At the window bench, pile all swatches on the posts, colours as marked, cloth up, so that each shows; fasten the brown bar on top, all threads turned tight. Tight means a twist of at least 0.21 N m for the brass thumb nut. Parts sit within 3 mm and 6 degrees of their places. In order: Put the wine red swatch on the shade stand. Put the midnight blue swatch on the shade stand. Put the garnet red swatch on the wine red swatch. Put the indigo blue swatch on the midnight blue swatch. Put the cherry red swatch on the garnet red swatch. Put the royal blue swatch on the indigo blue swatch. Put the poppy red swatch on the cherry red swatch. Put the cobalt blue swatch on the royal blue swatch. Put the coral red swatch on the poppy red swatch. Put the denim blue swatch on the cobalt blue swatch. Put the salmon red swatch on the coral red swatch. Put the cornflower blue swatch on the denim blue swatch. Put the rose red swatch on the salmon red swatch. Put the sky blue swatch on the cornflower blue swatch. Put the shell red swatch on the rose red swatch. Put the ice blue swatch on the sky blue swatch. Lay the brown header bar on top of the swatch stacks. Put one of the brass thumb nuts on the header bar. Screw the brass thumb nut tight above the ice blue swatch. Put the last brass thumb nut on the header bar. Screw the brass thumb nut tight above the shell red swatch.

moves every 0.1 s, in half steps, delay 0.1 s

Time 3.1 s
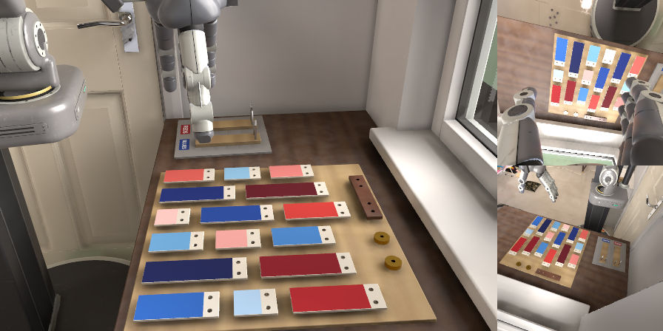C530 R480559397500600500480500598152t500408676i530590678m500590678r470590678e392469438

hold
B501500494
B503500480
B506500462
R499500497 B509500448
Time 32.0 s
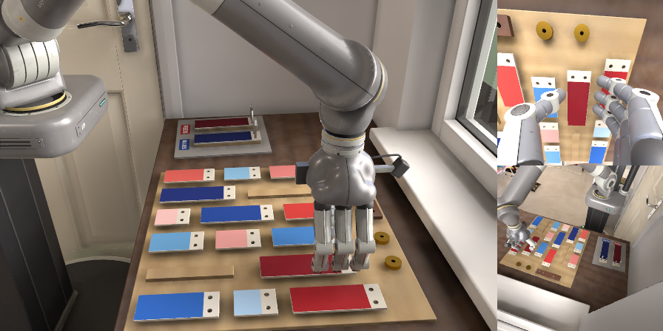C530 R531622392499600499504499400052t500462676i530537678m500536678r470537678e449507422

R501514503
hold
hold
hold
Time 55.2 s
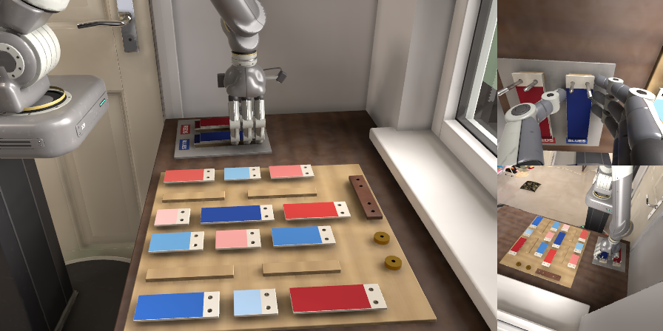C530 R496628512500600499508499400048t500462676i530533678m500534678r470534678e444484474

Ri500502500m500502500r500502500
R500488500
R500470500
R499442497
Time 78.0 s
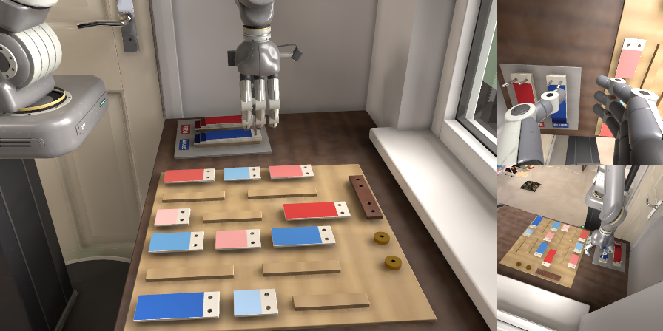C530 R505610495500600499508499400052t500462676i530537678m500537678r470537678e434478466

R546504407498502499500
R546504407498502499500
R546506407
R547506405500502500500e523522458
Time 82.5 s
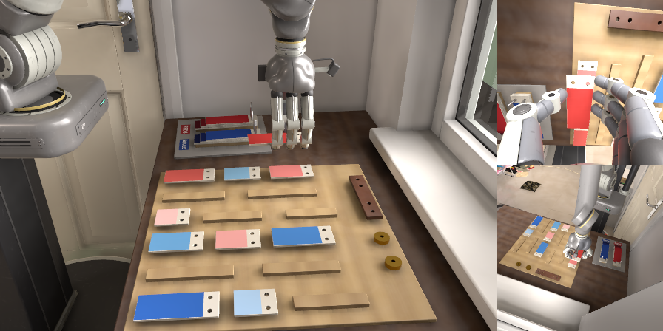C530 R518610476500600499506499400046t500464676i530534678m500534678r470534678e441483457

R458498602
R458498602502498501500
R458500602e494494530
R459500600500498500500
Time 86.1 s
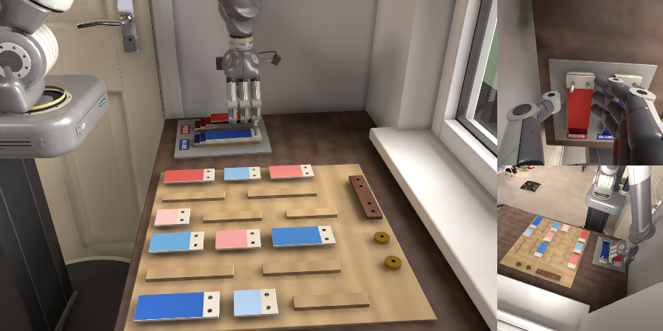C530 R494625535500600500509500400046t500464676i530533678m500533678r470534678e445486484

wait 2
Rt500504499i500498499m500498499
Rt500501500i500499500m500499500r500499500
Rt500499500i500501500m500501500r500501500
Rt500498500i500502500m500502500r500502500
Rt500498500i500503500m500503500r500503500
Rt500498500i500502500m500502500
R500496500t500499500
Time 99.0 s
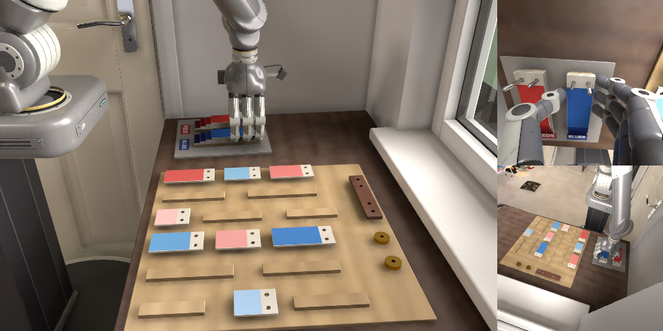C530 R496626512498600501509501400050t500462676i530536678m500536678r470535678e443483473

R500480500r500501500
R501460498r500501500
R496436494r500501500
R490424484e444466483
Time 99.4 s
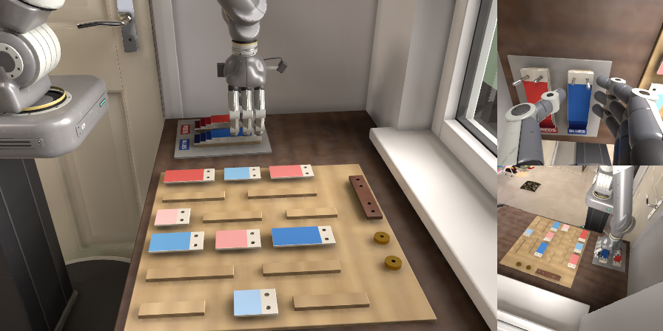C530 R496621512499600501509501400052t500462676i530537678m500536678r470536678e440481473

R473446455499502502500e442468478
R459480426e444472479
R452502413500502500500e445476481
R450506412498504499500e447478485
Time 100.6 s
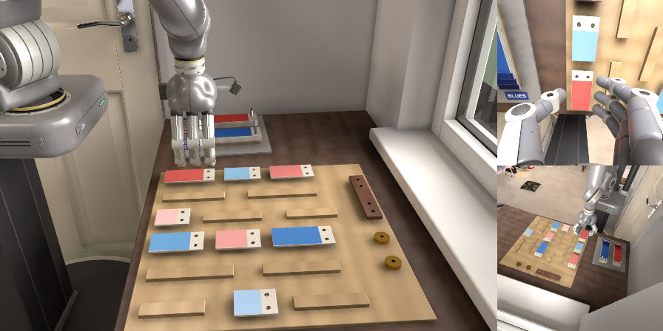C530 R469618467500600499504499400052t500462676i530537678m500536678r470537678e411469464

R498530499
R499524502
R500512500
hold
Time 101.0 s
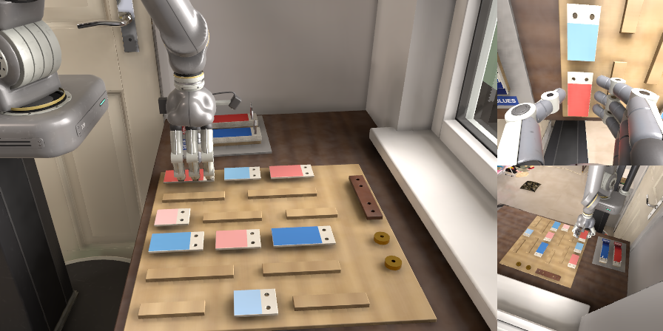C530 R469625466499600499504499400052t500462676i530537678m500536678r470537678e418471461

hold
hold
R502510501500502500500
R500520500
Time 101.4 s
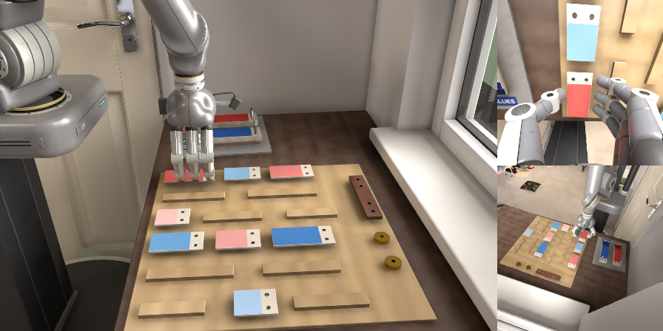C530 R469625466500600498504498400052t500462676i530537678m500536678r470537678e418471461

R500524500
R500520500
R500512500
hold
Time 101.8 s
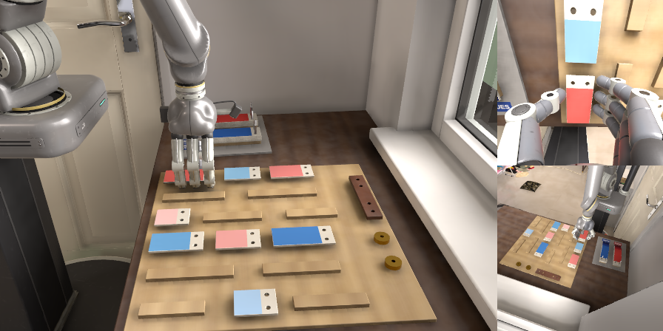C530 R469629466499600499503499400052t500462676i530537678m500536678r470536678e423473460

hold
Rt500504500i500496500m500496500r500496500
R500504500
Rt500501500i500500501m500500501r500500501
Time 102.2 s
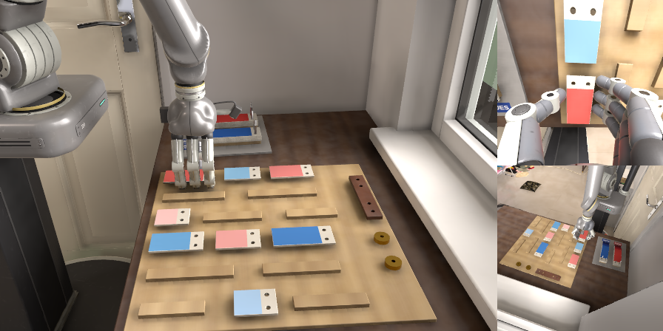C530 R469629466500600498503498400050t500462676i530536678m500536678r470535678e423473460

Rt500503499i500501500m500499500r500499500
Rt500505499i500499500m500498500
R500502500
R500492500
R500478500
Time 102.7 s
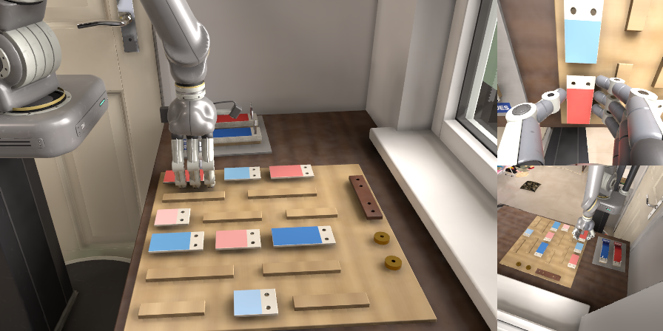C530 R469629466500600498503498400050t500463676i530535678m500536678r470535678e423473461

R501452503t500505499i500498500m500497500r500497500
R504430513t500505499i500497499
R513426538r500496499
R524436563502498501500m500497499
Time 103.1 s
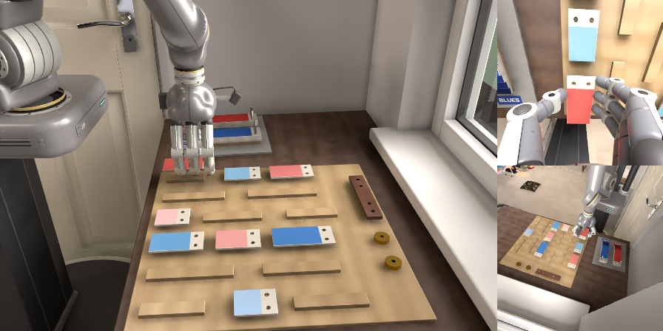C530 R470620467500600498503498400047t500465676i530535678m500535678r470534678e413469464

R531460585502496501500
R536484598
R537498601502498501500e549514500
R536500603502498501500
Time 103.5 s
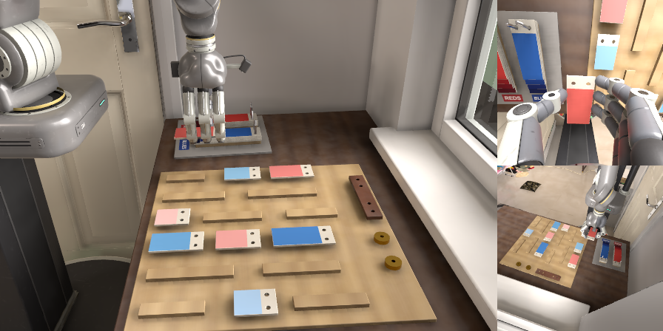C530 R475610482500600499505499400046t500464676i530534678m500534678r470534678e411468469

R537498601
R537498601501496498500
R537500601
R537500601503498499500
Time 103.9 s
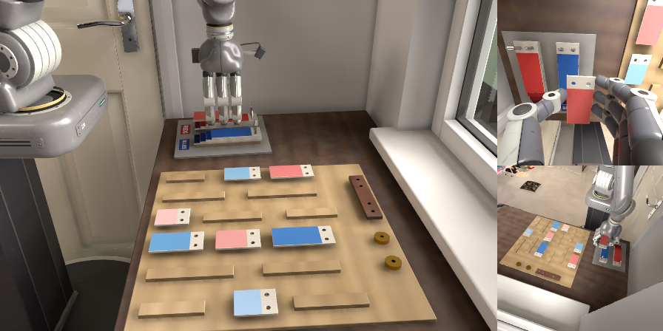C530 R483610504499600499506499400046t500464676i530534678m500534678r470534678e423472471

R537500601
R533502595502498501500e555532529
R523512570e547528523
R515522541e533522519
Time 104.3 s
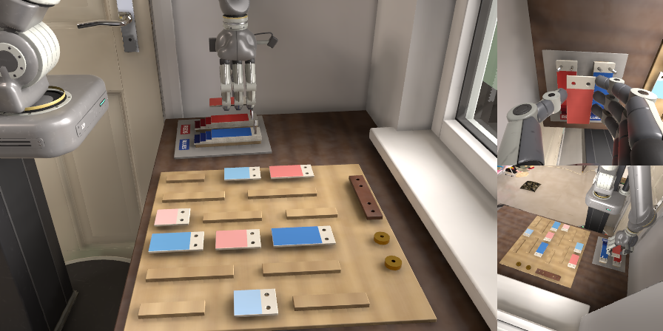C530 R491610526499600499507499400046t500464676i530534678m500534678r470534678e436479478

R508516520e516510508
hold
R501498498501500498500
hold
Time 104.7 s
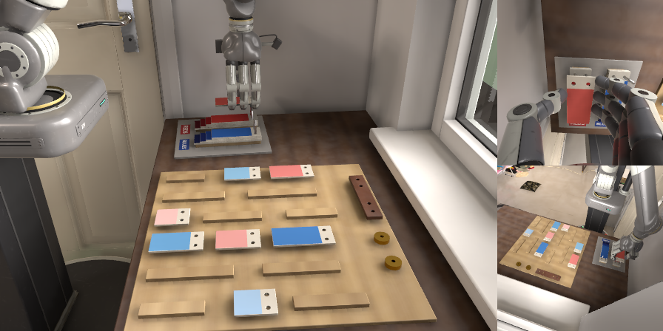C530 R494613535499600499508499400046t500464676i530534678m500534678r470534678e441482481

hold
hold
R499508502497498496500
R501518503496496496500
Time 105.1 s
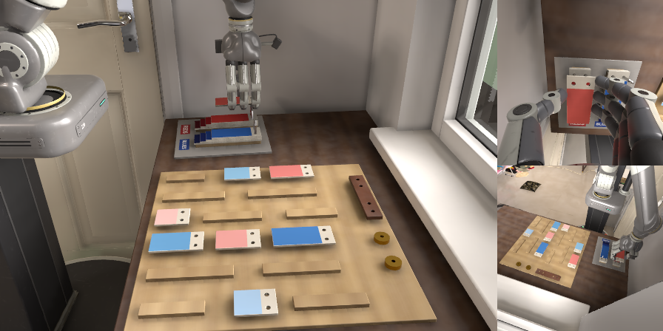C530 R494613535500600499508499400046t500464676i530534678m500534678r470534678e440482481

R499514502496498498500
R500506500498500499500
hold
R500500500
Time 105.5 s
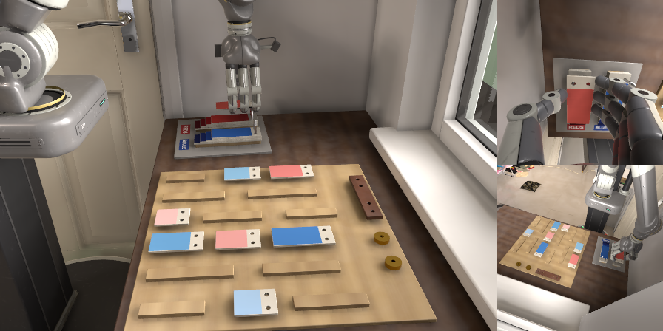C530 R494616535502600497509497400046t500464676i530534678m500534678r470534678e441483483

R500500500
R500502500
R499512502
R500520500
R498516499
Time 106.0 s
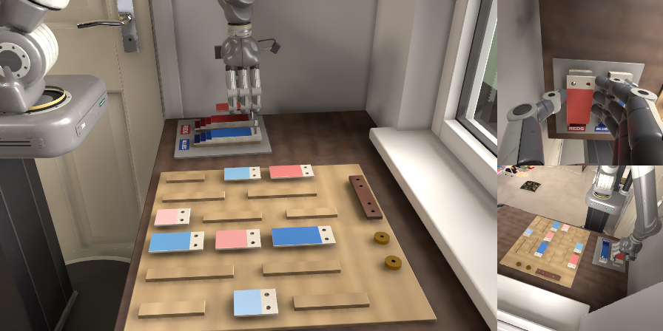C530 R494618535502600497509497400046t500464676i530534678m500534678r470534678e442483483

hold
R501500498
hold
hold
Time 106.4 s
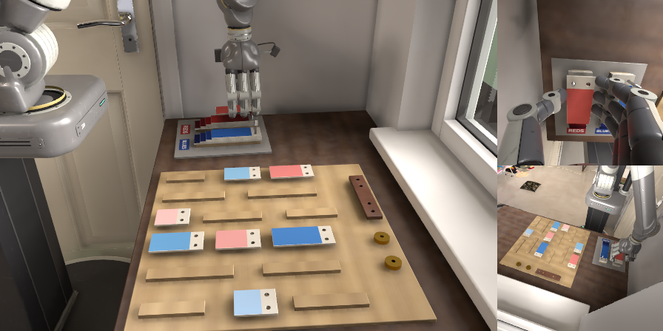C530 R494619535502600497509497400046t500464676i530534678m500534678r470534678e443484483

R499502502
R499514502
R500526500
R501526498
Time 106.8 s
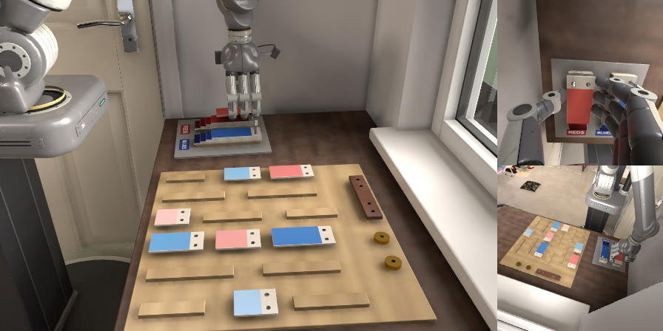C530 R494620535502600497509497400046t500464676i530534678m500534678r470534678e444484484

R500518500
R498508499
hold
R500500500
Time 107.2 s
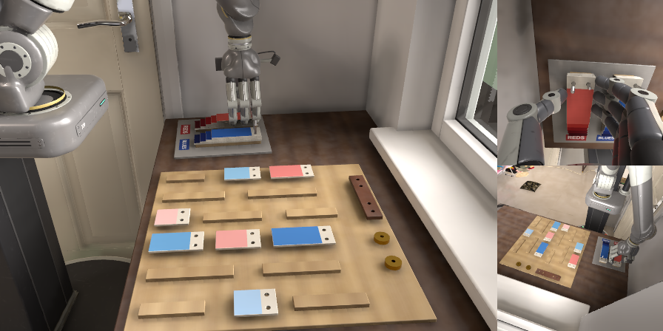C530 R494625535502600497509497400046t500464676i530534678m500534678r470534678e446486485

hold
Rt500504499i500498500r500498500
Rt500501500i500499500m500499500r500499500
Rt500499500i500501500m500501500r500501500
Rt500498500i500502500m500502500r500502500
Rt500498500i500502500m500502500r500502500
Ri500502500
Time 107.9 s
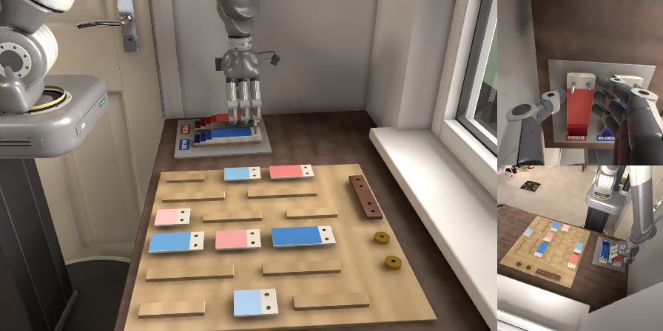C530 R494625535502600497509497400050t500463676i530536678m500536678r470535678e446486485

R500496500i500500499
R500480500t500499500i500499500r500501500
R501460498i500500501
R504436488
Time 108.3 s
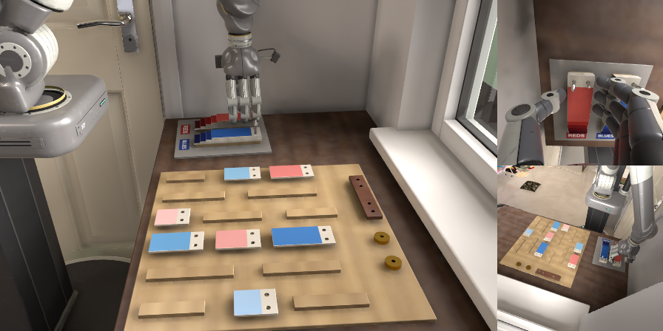C530 R494622535502600497509497400051t500462676i530536677m500536678r470536678e445485485

R506424474e460470469
R515446443
R524482411
R527500397
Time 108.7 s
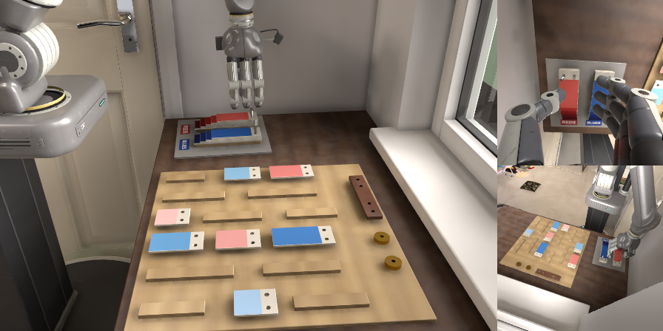C530 R497609526502600497509497400052t500461676i530537678m500536678r470537678e437479479

R527504397499502502500
R526502399
R526504399500502500500e499500457
R527504397500502500500
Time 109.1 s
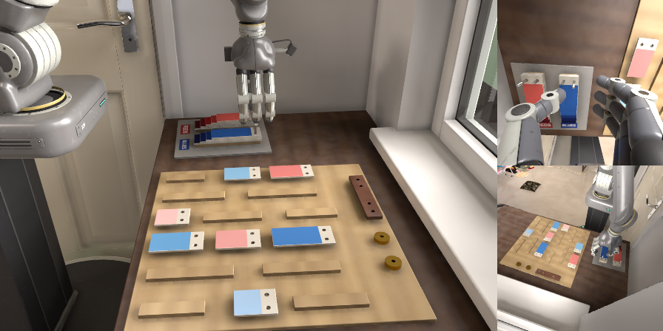C530 R503610503501600497509497400052t500461676i530537678m500536678r470537678e435478470

R527504397
R525504401499502502500
R526502399
R528502400500502500500
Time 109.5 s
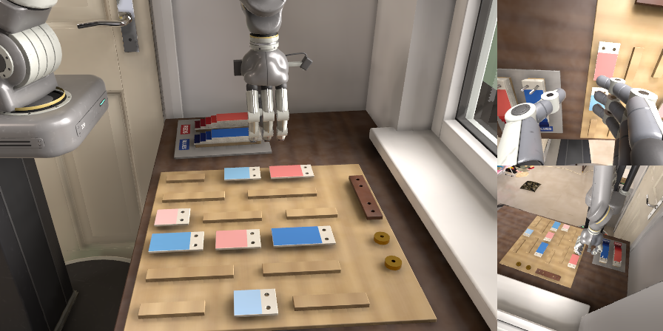C530 R508611481500600497507497400052t500461676i530537678m500536678r470537678e435479461

R526504399
R526504399500502500500e507514454
R526502399
R527502397500502500500
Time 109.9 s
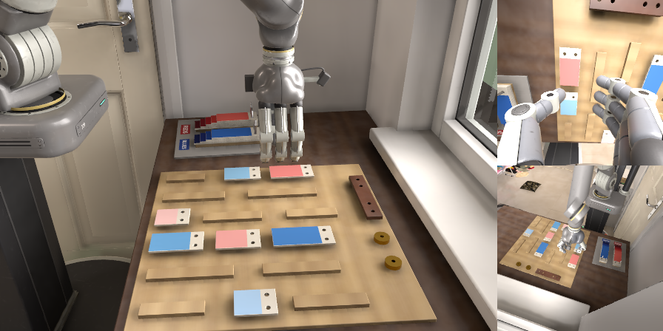C530 R514612458500600498506498400052t500461676i530537678m500536678r470537678e436481453

R528504400
R528504400500502500500
R528502400
R526504399500502500500
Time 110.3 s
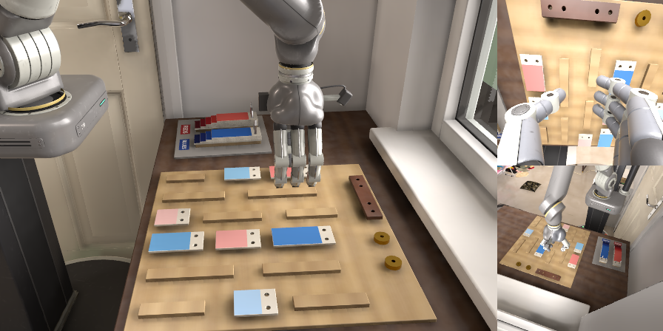C530 R520612436500600499505499400052t500461676i530537678m500536678r470537678e439485443

R525506401e515532452
R523520409
R520536425
R512544457
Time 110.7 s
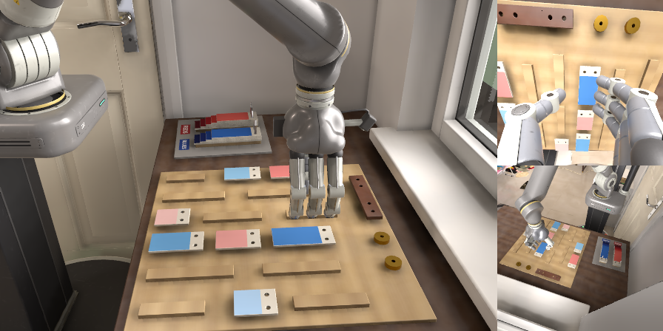C530 R525615415499600499504499400052t500461676i530537678m500536678r470537678e443493433

R505540485
R500532500
R499524502
R500514500
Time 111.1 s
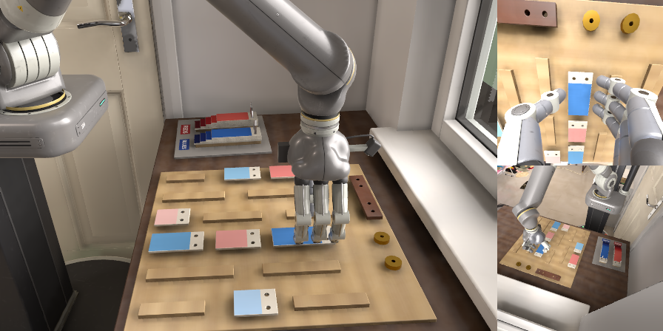C530 R526624412500600499504499400052t500461676i530537678m500536678r470537678e447498430

hold
hold
hold
R500510500
R498520499
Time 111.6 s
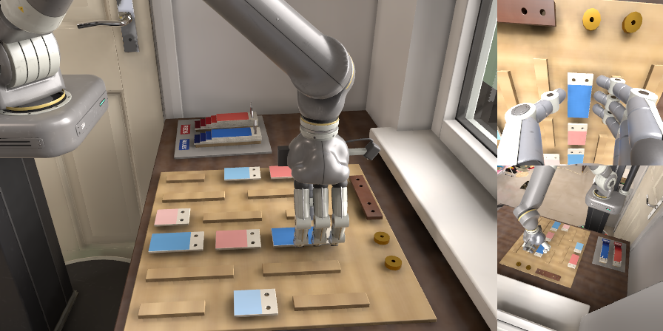C530 R526625411500600499504499400052t500461676i530537678m500536678r470537678e447499429

R498524499
R501520498
hold
R500504500
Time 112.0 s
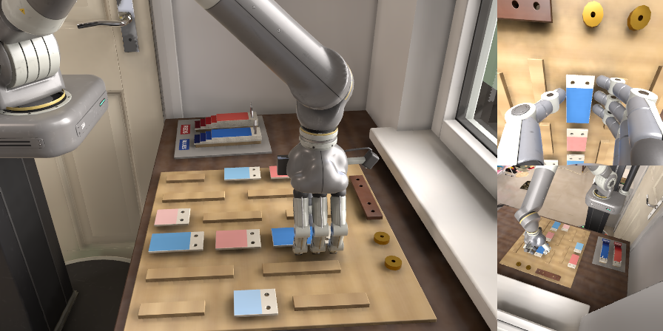C530 R526629411500600499504499400052t500461676i530537678m500536678r470537678e449501429

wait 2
Rt500501500i500499500r500499500
Rt500504499i500497499m500498499r500498499
Rt500505499m500497499r500497499
Ri500497499r500498500
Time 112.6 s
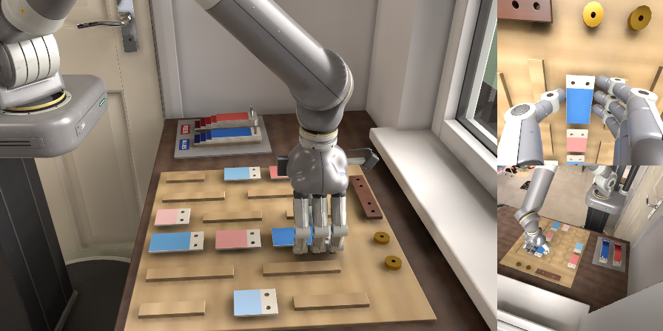C530 R526629411500600499504499400050t500462675i530535678m500535678r470535678e449501428

R501498498
R501490498r500499500
R499468502t500504500i500498500m500498500r500498500
R497440505e478474509
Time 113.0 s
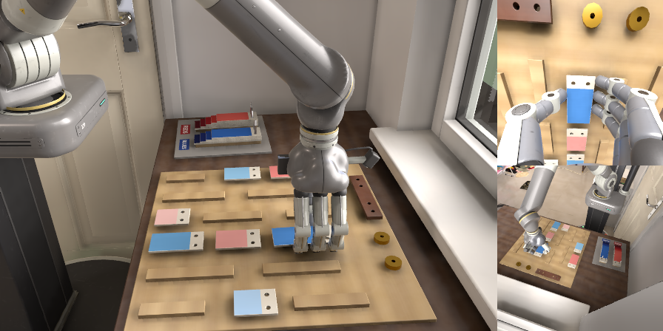C530 R526628411500600499504499400047t500464675i530534678m500534677r470535678e448501429

R494426521i500497500
R486428547t500504499m500497500r500498500
R480444575r500497500
R472470591501498503500
